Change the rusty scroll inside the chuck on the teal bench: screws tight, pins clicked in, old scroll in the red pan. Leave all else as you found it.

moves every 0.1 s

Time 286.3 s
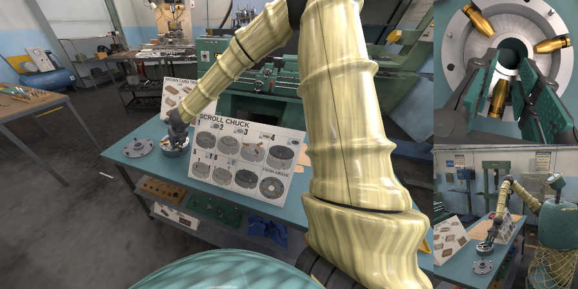C540 R447619402470586540580501559025e548488351 E480540

hold
hold
hold
R500500500500500499492
R500500499
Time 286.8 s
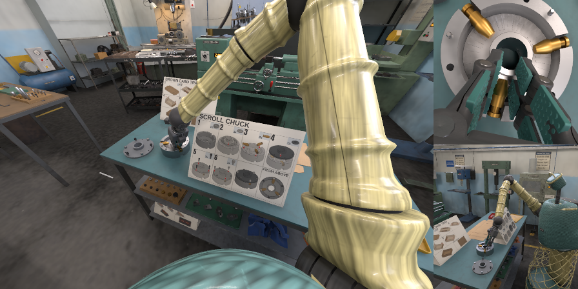C540 R447619402470587540580500559019e548487351 E480540

hold
hold
R500500500500500501510
R500500500500500500509
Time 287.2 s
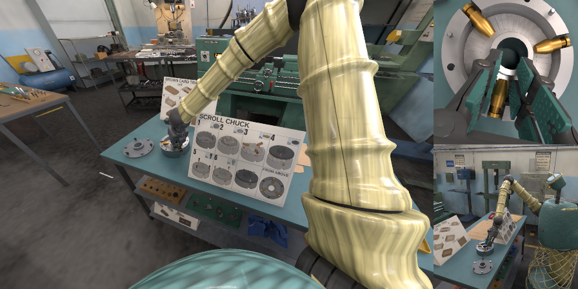C540 R447619402470586540580500559022e548487351 E480540

hold
R500499499
hold
hold
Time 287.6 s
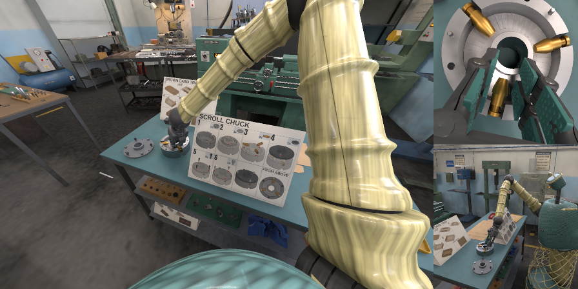C540 R447619402470587540580500559028e548487351 E480540

hold
R500500500500500500484
hold
hold
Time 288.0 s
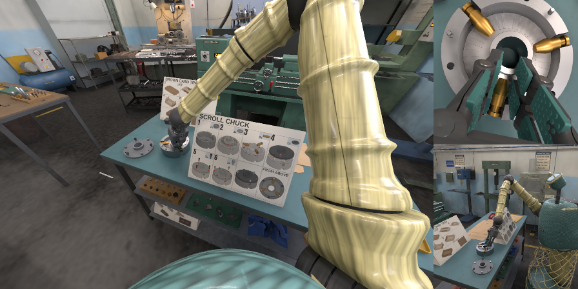C540 R447619402470587540580500559019e548487351 E480540

hold
hold
R500500499500500500492
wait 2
R500500500500500500510
R500500500500500500509e502502502
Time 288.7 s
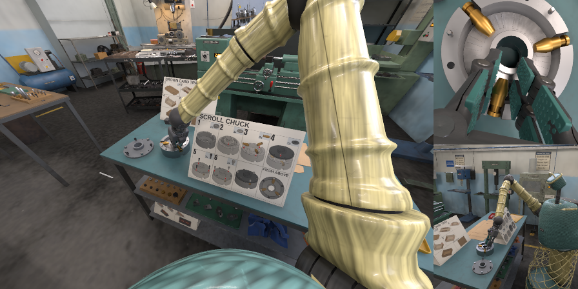C540 R447619402470587540580500559023e548487351 E480540

Re502502502
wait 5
R500500499
hold
hold
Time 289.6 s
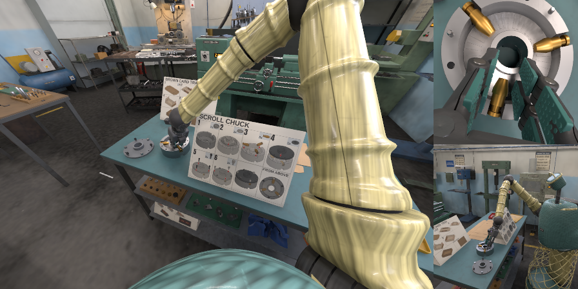C540 R447619402470587540580500559028e548488351 E480540

R500489499
R500478499
R498465499500502500500e514488489
R494461500499506499540e509489489
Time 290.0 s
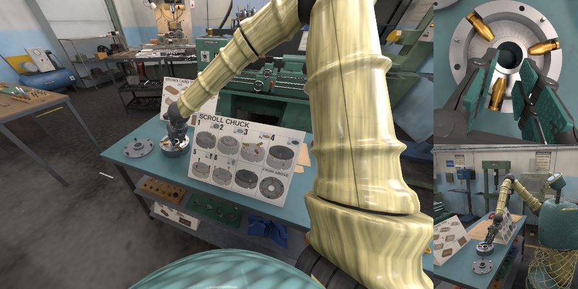C540 R447611401471587540581500559028e551484348 E480540

R480470503495517497540e480491491
R465484502491528496540e450498495
R456497501489534496540e435506499
R456504500489536496540e434514503
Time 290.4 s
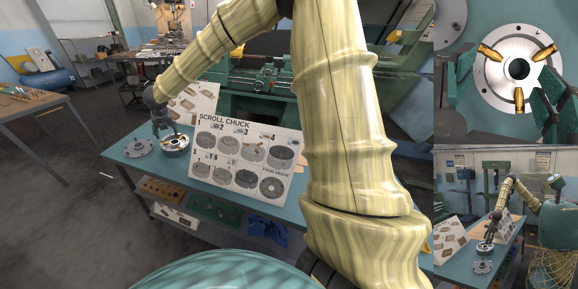C540 R435602402489592537597501526081e536483346 E480540

R458506501488536498531
R458507501488536500500
R457507501489536502500
R457508500490535504500
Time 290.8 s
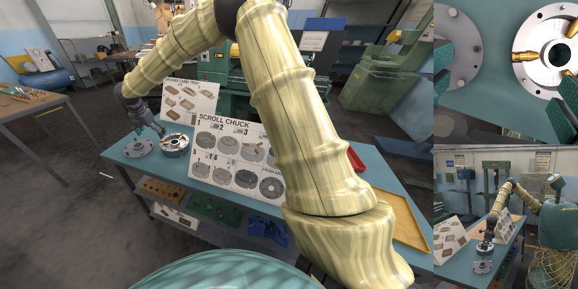C540 R416605402506598521596500472112e511493348 E480540

R457511500490535505500
R458515501490535506500e467534510
R462523501492530507500
R469530501494525507500
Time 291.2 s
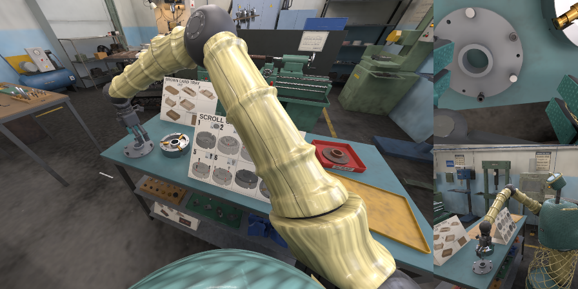C540 R398612402504600503570499429112e496507352 E480540

R482530501497516505500
R492525500499507503500
R498514500
hold
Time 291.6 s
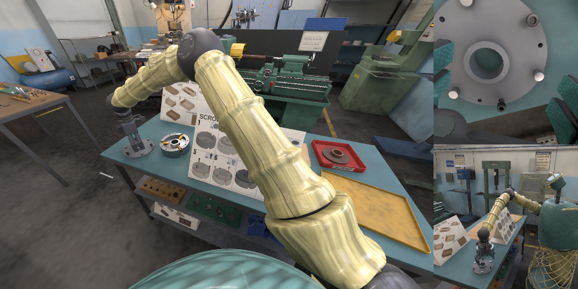C540 R393622402500600499558500419112e491515354 E480540

hold
R501499500
hold
hold
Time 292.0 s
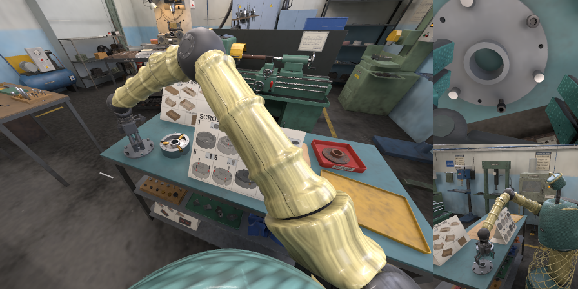C540 R393622402500600500558500419112e491514354 E480540

R500507500
R500515500
R500518500
R500515500
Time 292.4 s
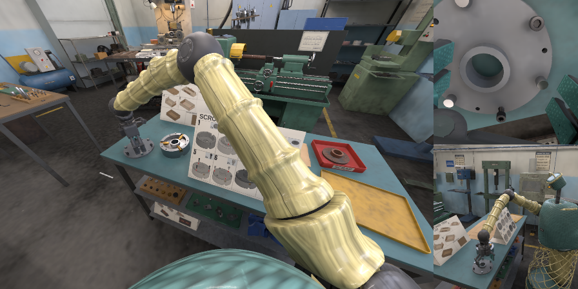C540 R393626402500600500558500419112e490517355 E480540

R500511500
R500508500
R500505500
hold
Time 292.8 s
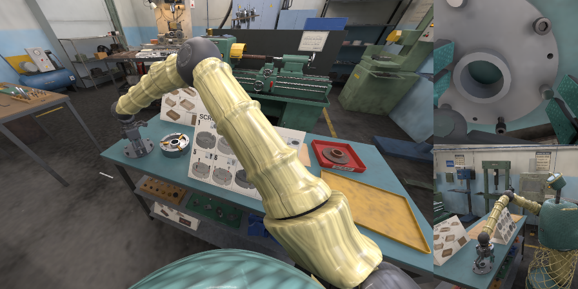C540 R393631402500600500558500419112e490519355 E480540

hold
R500499499500500500478
hold
hold
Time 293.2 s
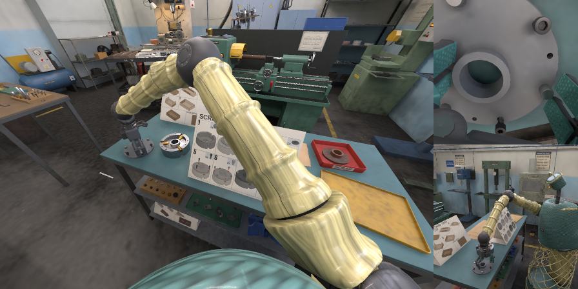C540 R393631402500600500558500419102e490518355 E480540

hold
hold
hold
hold
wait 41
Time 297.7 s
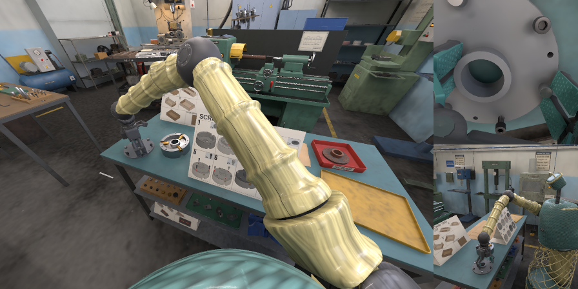C540 R393631402500600500558500419100e490518355 E480540

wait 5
R500499500
R500498500
R500496500
R500494500
R500492500
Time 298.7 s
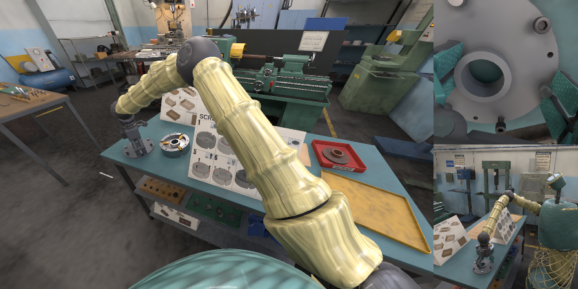C540 R393631402500600499559500419100e490518355 E480540

R500489500
R500487500
R500486500
R500485500
